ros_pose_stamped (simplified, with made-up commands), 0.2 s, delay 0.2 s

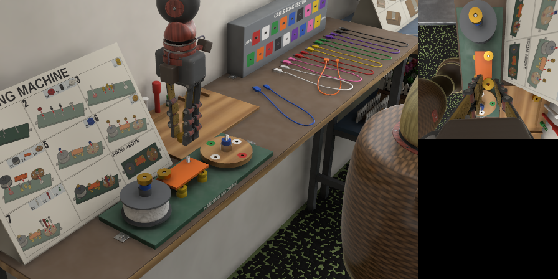R 497 239 127, -1 0 -100, 100 -1 -1, 27. Base. Camera -178 1136 761, 48 -71 -51, -83 -56 0
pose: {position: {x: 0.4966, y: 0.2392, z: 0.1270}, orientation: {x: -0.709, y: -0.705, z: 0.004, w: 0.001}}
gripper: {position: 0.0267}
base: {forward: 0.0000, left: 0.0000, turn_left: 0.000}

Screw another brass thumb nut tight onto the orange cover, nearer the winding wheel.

pose: {position: {x: 0.4962, y: 0.2388, z: 0.1202}, orientation: {x: -0.709, y: -0.705, z: 0.002, w: 0.004}}
gripper: {position: 0.0001}
